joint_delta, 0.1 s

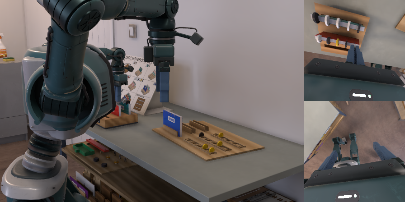R joints -13 133 48 124 -40 86 -123, 290 -200 338, 0 0 -100, 0 -100 0, 110. L joints 82 124 -87 99 -87 86 6, 158 642 127, -1 1 -100, 50 -86 -1, 3. Torso joints 359. Base. Camera 203 -1163 546, 6 97 -23, 100 -6 0

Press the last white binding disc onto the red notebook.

L499498488499498488501497 B500500500
